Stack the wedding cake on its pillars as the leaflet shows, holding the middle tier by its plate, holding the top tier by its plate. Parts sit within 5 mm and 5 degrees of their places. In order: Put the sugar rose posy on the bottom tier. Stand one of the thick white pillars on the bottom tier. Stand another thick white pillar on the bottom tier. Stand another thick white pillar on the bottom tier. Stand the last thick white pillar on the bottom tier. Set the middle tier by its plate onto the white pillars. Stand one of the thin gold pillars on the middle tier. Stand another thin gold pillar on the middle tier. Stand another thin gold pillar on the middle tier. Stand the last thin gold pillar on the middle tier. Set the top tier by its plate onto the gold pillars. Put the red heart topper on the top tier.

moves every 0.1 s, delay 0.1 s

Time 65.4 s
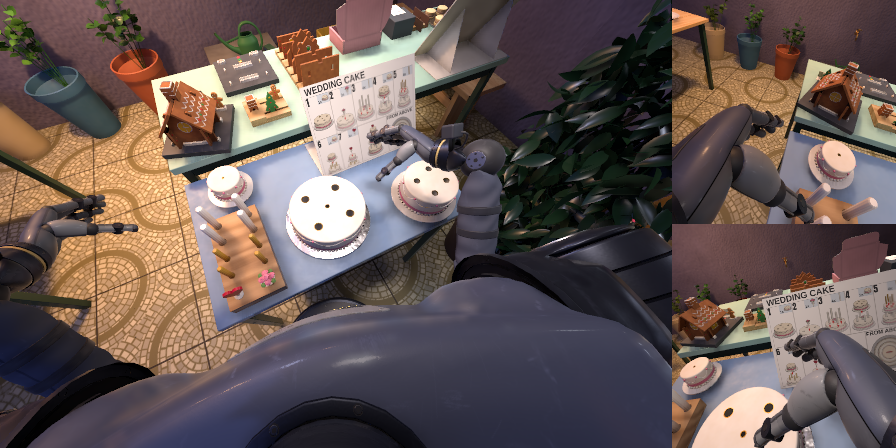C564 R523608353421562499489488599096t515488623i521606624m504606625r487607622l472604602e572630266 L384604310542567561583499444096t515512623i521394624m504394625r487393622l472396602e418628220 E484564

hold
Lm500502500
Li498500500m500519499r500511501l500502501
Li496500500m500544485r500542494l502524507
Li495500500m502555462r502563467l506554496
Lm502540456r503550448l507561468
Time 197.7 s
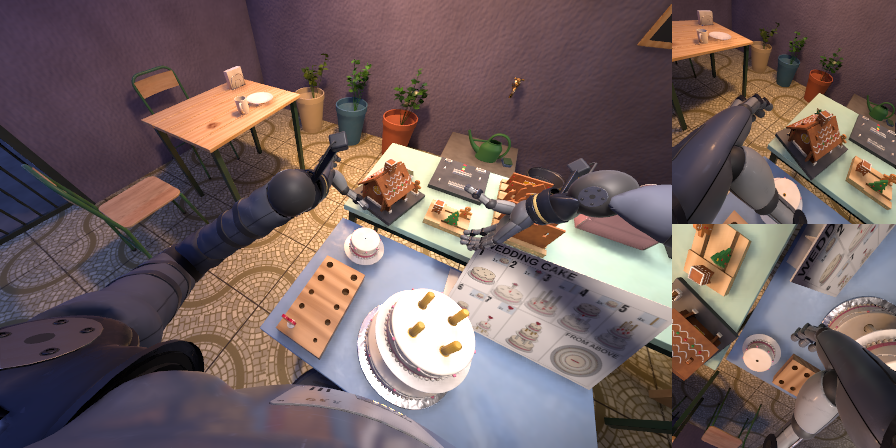C552 R577604346427536558532593483096t515472614i521621614m504622616r487622612l471618591e633543251 L509591358571565527536500407096t515537606i521370607m504370608r488370604l469375583e418606311 E513552

R500501500t500501501i500499501m500498501l500501499 L500502501499500500500t500499501i500501501m500501501r500500501l501500501
R496506503t500505504i500495504m500494504r500496503l501497503 L499511505495498498500t500492507i500510508m500509508r500509508l503507508
R492512507t500505503l501497503 L497522510491497496500t500488509i500512510m500512510r500512510l503510511
R488518511i500494504m500495504r500496503 L496530515487496495500t500489508i500512509m500512509r500512510l502511511e497507491
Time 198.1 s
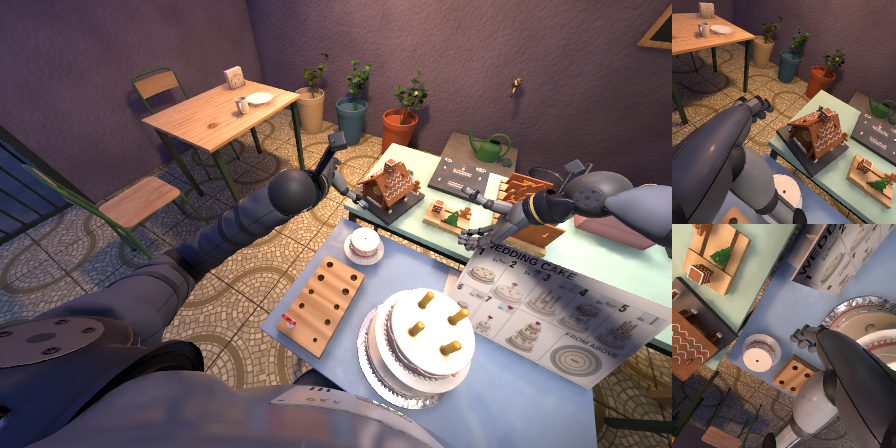C552 R576606347427536558532593483096t515475616i521618617m504618618r487620613l472617592e633543252 L508594359571565525537495407096t515532610i521375611m504375613r488374609l471380589e418607311 E513552

R486522513m500497502r500496503l500496503 L496535518485494494500t500492506i500505504m500505504r500505504l500505505e498506491
R484524514t500501501l500496503 L496536517484494494500t500495503i500505503m500505503r500505503l500503503
R484525514t500502501 L497536515484494494500t500496502
R483526514500501500500t500503501i500498500m500499500 L498535515484494494500t500503498m500502500
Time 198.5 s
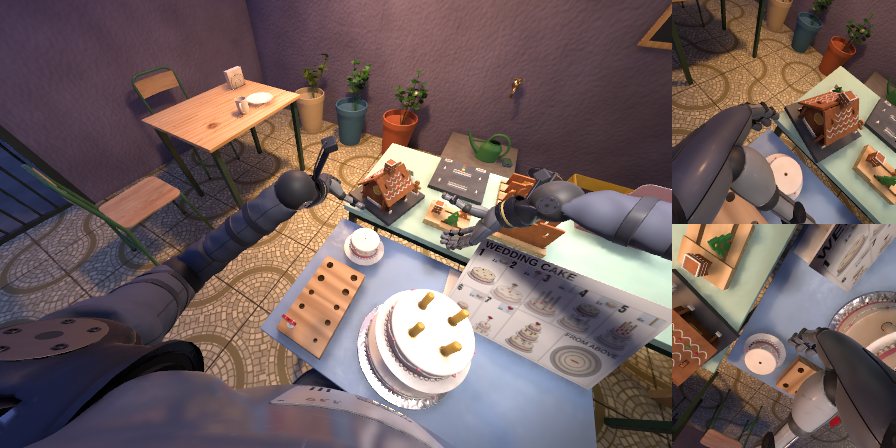C552 R569616352426536557532593483096t515478618i521614620m504615621r487616617l472612596e630545261 L507609366575564516543472414096t515522618i521385618m504384620r488384616l472388597e417610306 E513552

R484525514t500508503i500494502m500497501l500500501 L499534515484494494500t500506497m500501501
R484525514t500500501i500501500m499500500e486506525 L499533514484494494500t500501500
R484525514t500503501i500499501m500499500 L499531513484494494500t500497501m500499500
R483525515t500497499i500503499m500502500 L500530513484494494500t500492503i500503501m500501500e509502501
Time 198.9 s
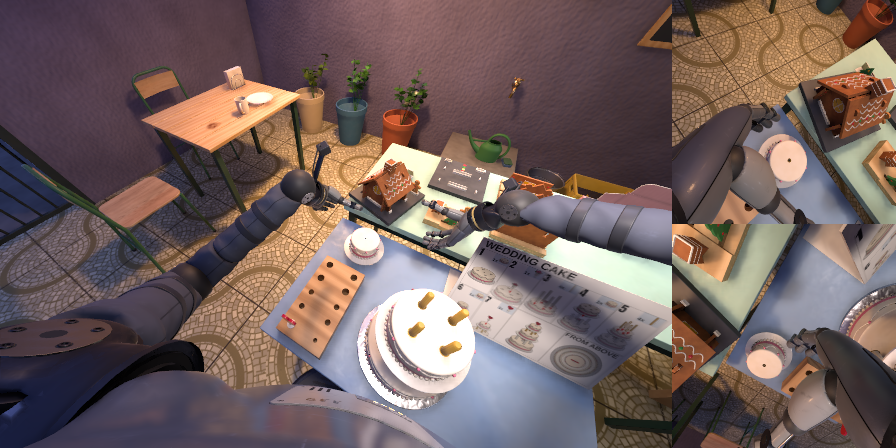C552 R562627358427536558532593483096t515482620i521612620m504613621r487615617l472612597e625548272 L507623372580559508546448428096t515524617i521386619m504386621r488385617l472388597e420613304 E513552

R483525514m500501500 L501529513484494494500t500498501i500500501m501500500
R484525514 L501527512484494494500t500498501i499500500m500501501
R484526514 L501527512484494494500t500501500i500499500m500499500
R484526514 L502526512484494494500
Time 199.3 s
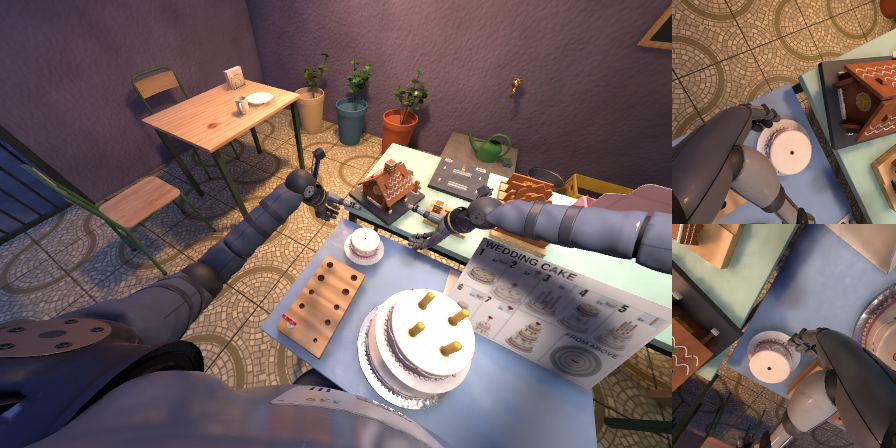C552 R555638365427536558532593482096t515480619i521613620m504614621r487615617l472612597e618554282 L507636377585553502545428447096t515519619i521387620m504386621r488385617l472388597e425615305 E513552

R485526514500501500500 L503525512484494494500
R486526513 L503523512484495494500
R486527512 L503522513484494494500m500501500
R489527510 L504525512484494494500
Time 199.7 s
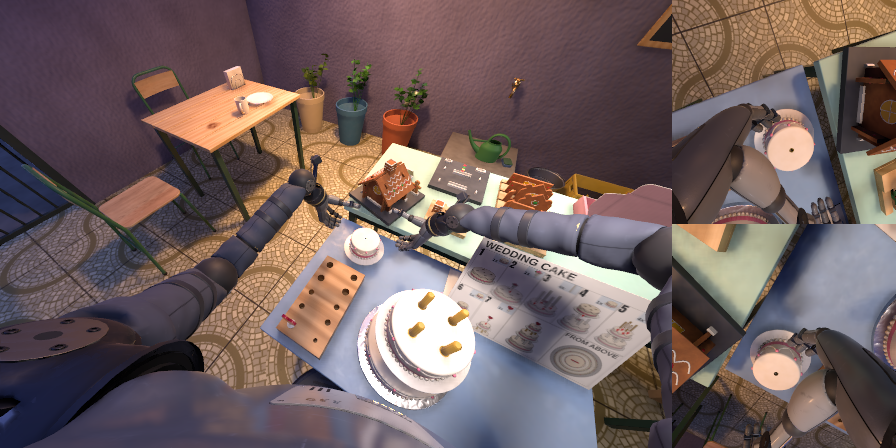C552 R549648370427536558532593482096t515480619i521613620m504614621r487615617l472612597e610563289 L509645382589545497542415467096t515520619i521386620m504385621r488385617l472388597e432615307 E513552

R492526507 L504528512485495494500
R496521504 L503529508489496496500
R498515502 L502527504493497498500
R499507500 L500517501
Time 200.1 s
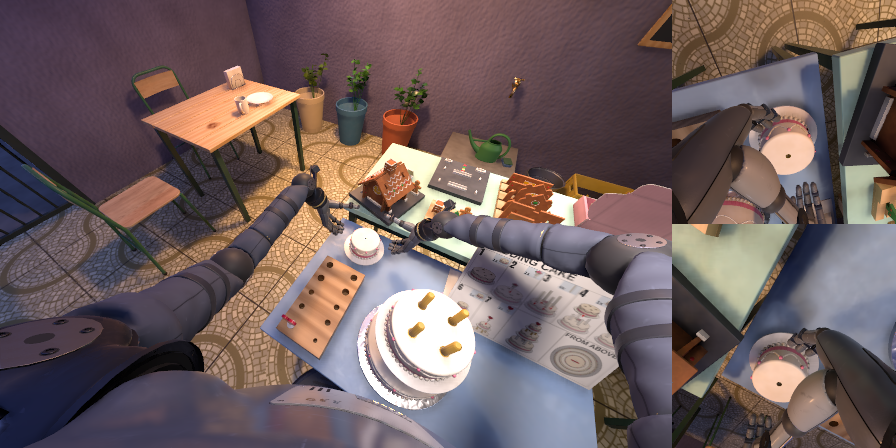C552 R546660373427536558532593482096t515480619i521613620m504614621r487615617l472612597e603572292 L510658386593536495536407491096t515520619i521386620m504386621r488385617l472388597e441612311 E513552

R499502499
L499500500
hold
R500502500 L500502500
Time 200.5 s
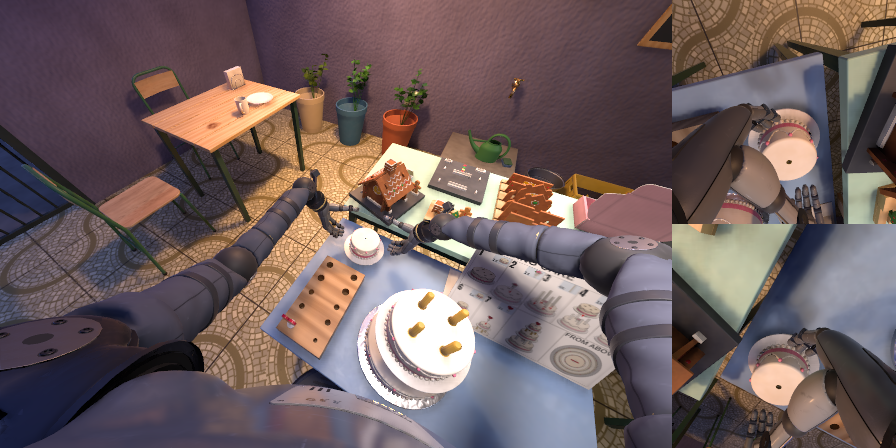C552 R545661373427536559532593482096t515480619i521613620m504614621r487615617l472612597e603574293 L511661387593536495535407492096t515520619i521386620m504386621r488385617l472388597e443611312 E513552

R499512501 L502512500
R498524501e489516502 L503524499
R498529500e487520501 L502529499
R498527500e488521499 L501527499
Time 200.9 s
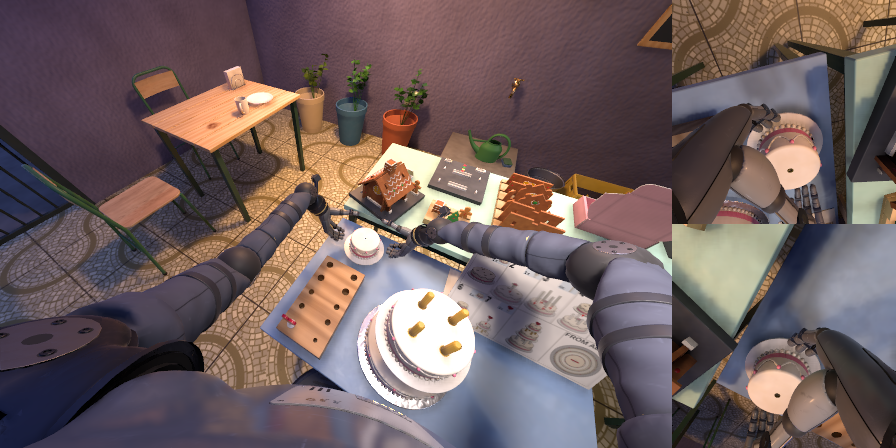C552 R545667374427536558532593482096t515480619i521613620m504614621r487615617l472612597e600577293 L511667386593536495535407492096t515520619i521386620m504386621r488385617l472388597e445611313 E513552

R499523500e489520498 L501523499
R499519500e490517498 L502519499
R498514501e490513500 L503515499
R495511501e490509501 L505511498
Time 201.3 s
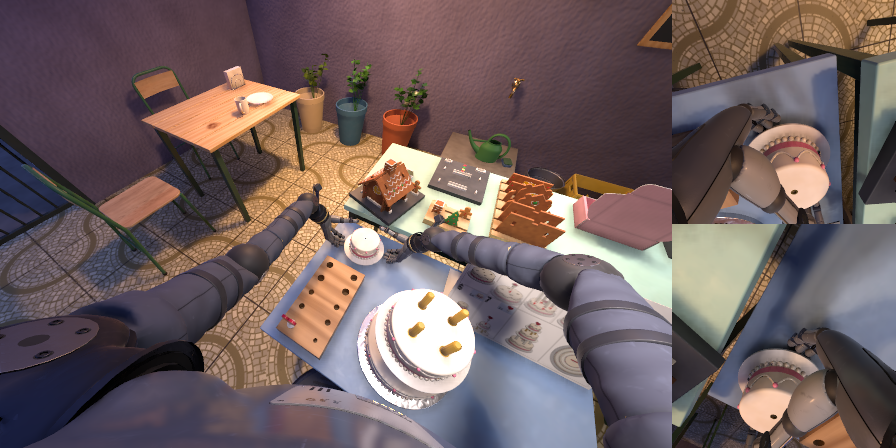C552 R544677374427536558532593482096t515480619i521613620m504614621r487615617l472612597e595586292 L512677386593536495535407492096t515520619i521386620m504386621r488385617l472388597e450610314 E513552

R492505503e491505502 L507505498
R491502503e493502503 L508501497
R491500503e493500504 L509500496
R492500503e493501504 L508500496
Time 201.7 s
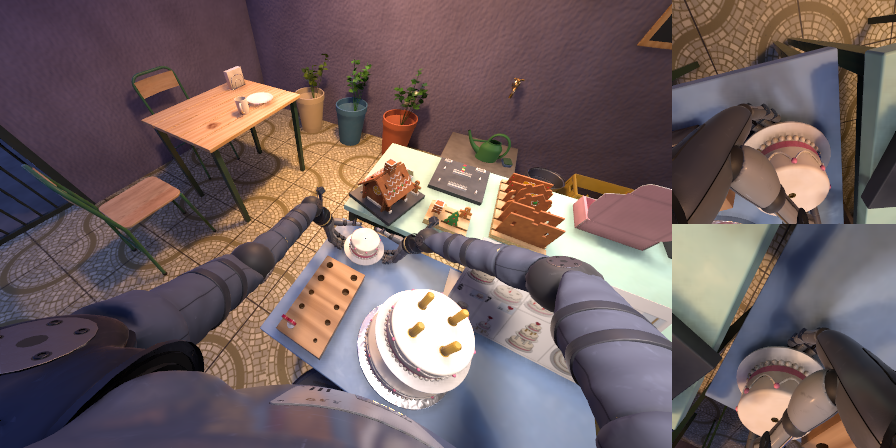C552 R541679375427536558532593482096t515480619i521613620m504614621r487615617l472612597e592589293 L515679385593536495535407492096t515520619i521386620m504386621r488385617l472388597e453609314 E513552

R495499503e496500502
Re499500501 L502500499
Ri500499500
hold
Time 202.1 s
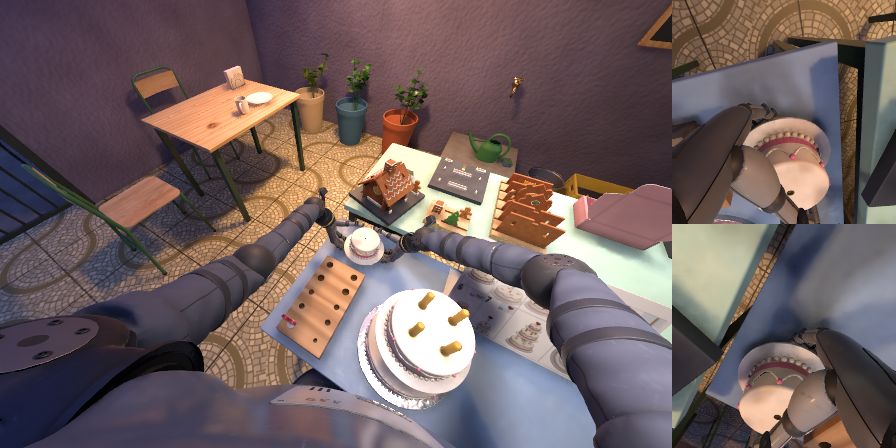C552 R539679376427536559532593482096t515480619i521615619m504614621r487615617l472612597e590589294 L517679384593536495536407492096t515520619i522385619m504386621r488385617l472388597e454610313 E513552

Li499502500
Ri500498501
R500497500 L501497500
R500493499r500499501 L500493500i499502501
R500489499i500497501 L500489499
R499487499 L500487499r500502501
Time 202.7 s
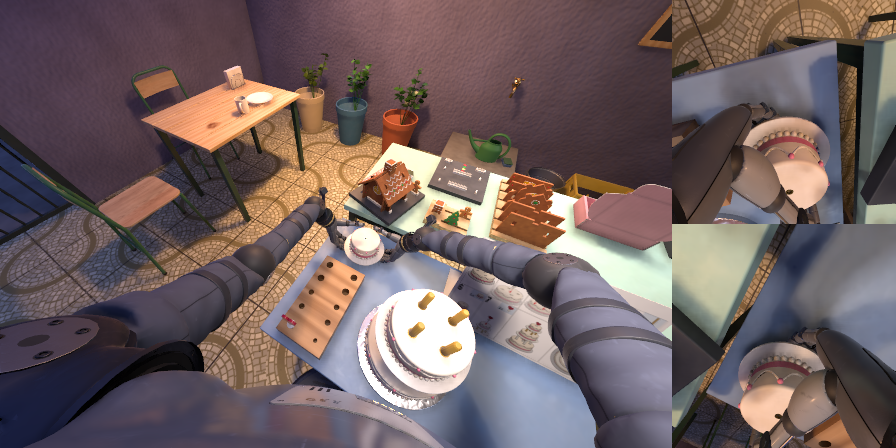C552 R539678375427536559532593482096t515480619i521615619m504614621r487617616l472612597e591588294 L517678384593536495536407492096t515520619i521385618m504386621r488384616l472388597e453610312 E513552

R499483500r501497501 L500483499i500503502
R500477500i500497502 L500477500
R502471500 L502471499i500504502
R503467499i500496502r500497501 L504467499r500502501
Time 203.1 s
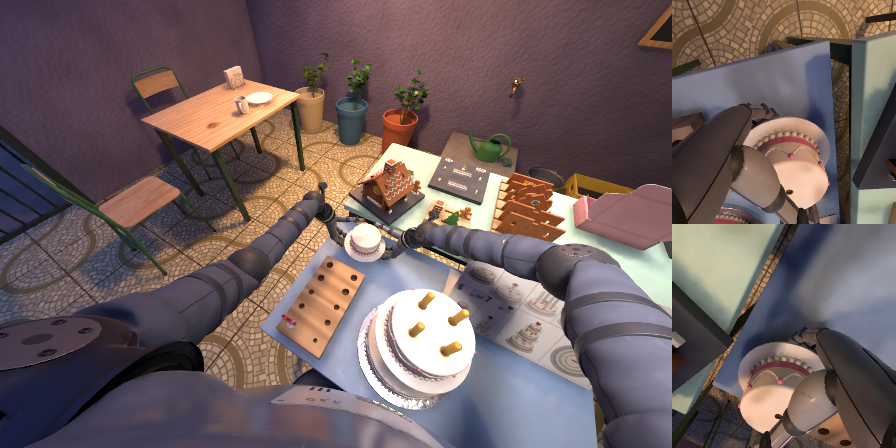C552 R539671375427536559532593482096t515480619i521615619m504614621r488616617l472612597e594582295 L517671384593536496536407492096t515520619i521385619m504386621r487384617l472388597e450612311 E513552

R505464499 L506464498500499500500i499505502e491498502
R507461499500499500500 L508461498r500502501
R509459499 L510459497
R511459499500499500500 L512459498500499500500
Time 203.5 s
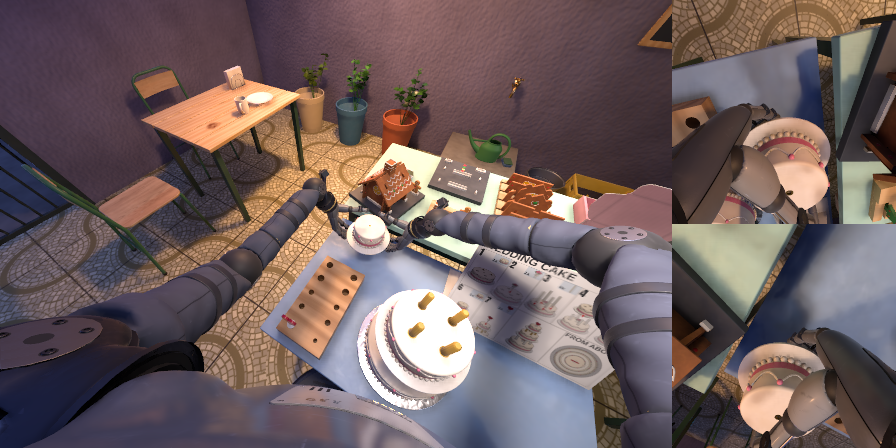C552 R542657375427536558532593482096t515480619i522614620m504614621r488615617l472612597e601570295 L519657384593537497536407492096t515520619i521386619m504386621r487385617l472388597e446612311 E513552

R513458499500498500500i499496501e516474493 L514459498r500502501
R513458499 L515459497
R513458499 L514459497500499499500i500504501
R513459499500498500500i499497501 L514459497
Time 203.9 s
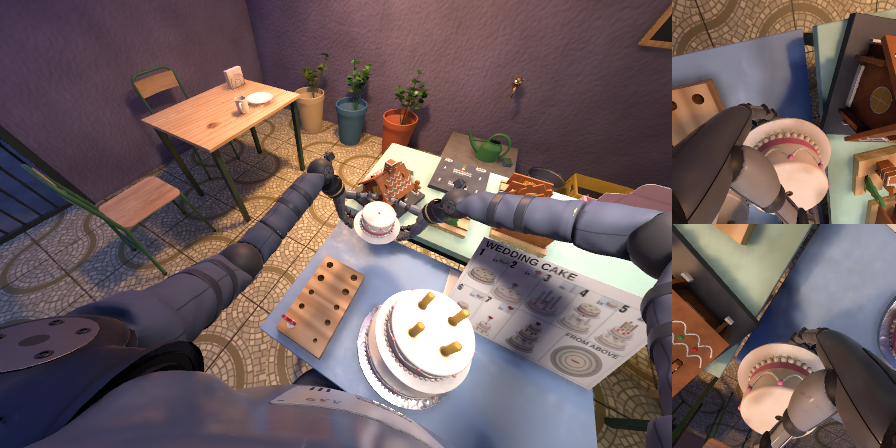C552 R547639375427536557533593483096t515480619i521613620m504614621r488615617l472612597e608559291 L524639383593537498537407493096t515520619i521386620m504386621r487385617l472388597e447609314 E513552

R513458499 L515458497500499500500
R514459499500498501500i499498501 L515459498500499500500e503482514
R514458499 L514459498500499500500e500479516
R513459499 L513459498r501503501e505480514
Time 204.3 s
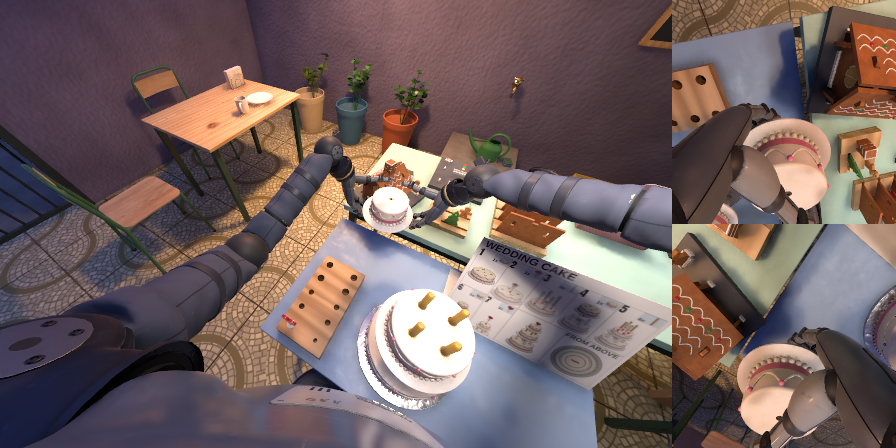C552 R552624375426537556533593483096t515480619i521613620m504614621r488615617l472612597e614551286 L530624382593537500537407493096t515520619i521387619m504386621r487385617l472388597e450604318 E513552

R514459499500498500500 L515460497500499500500e511482512
R516460499i500498501 L517461496500498500500e509479513
R519461499500498500500 L519462496i499502501r500502501e509476513
R521463498500498500500 L522463496500498499500e514477511
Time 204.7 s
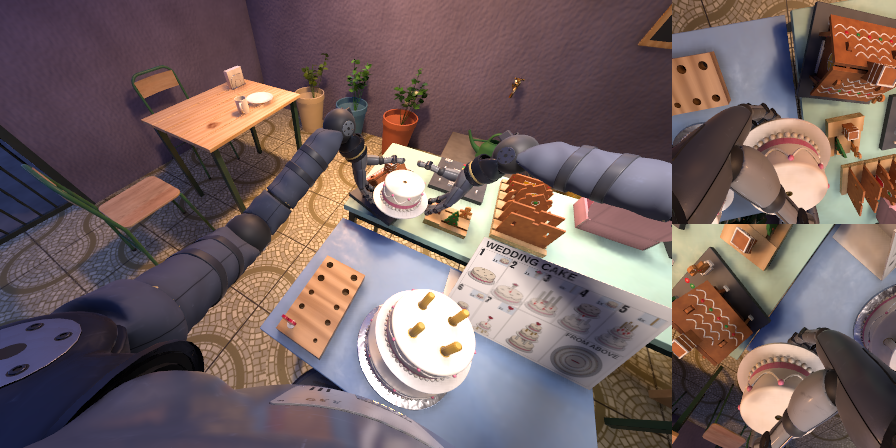C552 R560605374424537554533593484096t515480619i521614619m504614621r487615617l472612597e618544281 L537606382593537502537407494096t515520619i521387619m504386621r488386617l472388597e452596324 E513552

R524467498500497501500 L525467496
R528470499500497501500 L528471495500498500500
R531476499500497500500 L530476495500497500500
R532482498500497500500e505496491 L531483494500497500500i500503502
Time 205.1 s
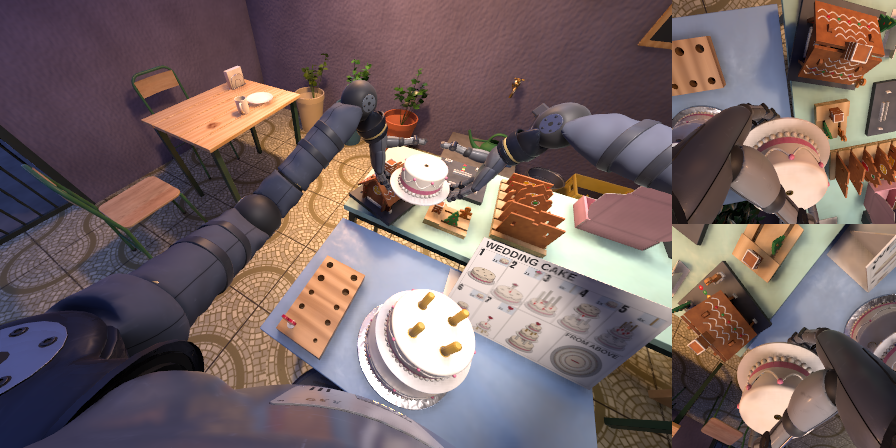C552 R570592374422536551534593485096t515480619i521614619m504614621r488615617l472612597e621541276 L547592380593536504537407495096t515520619i521386619m504386621r488385617l472388597e460586328 E513552

R527489498i499496502e504498494 L527490495500497500500e517484502
R520494499500498501500e503501496 L520495496e509486503
R511498499 L511497498r500502500e505491502
L504498498
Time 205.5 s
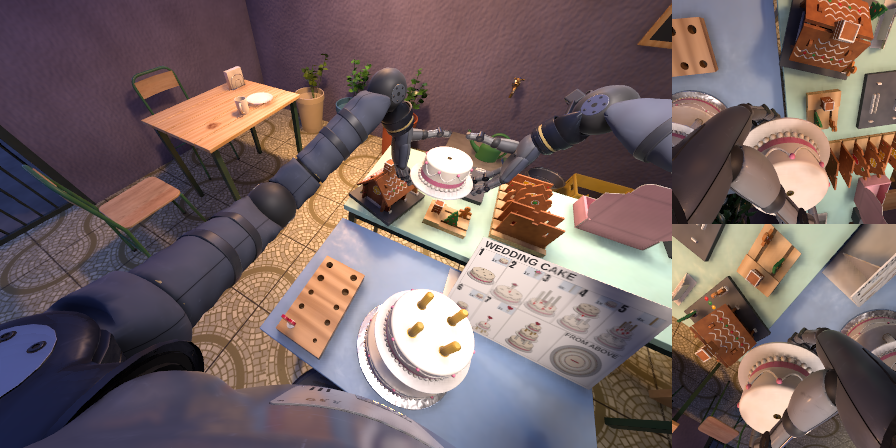C552 R582587373421536549534593486096t515480619i521615619m504614621r488615617l472612597e622540273 L558587379593537508537407496096t515520619i521385620m504386621r488385617l472388597e467580329 E513552

L500498499
hold
Li499504501r500501501
B498500500
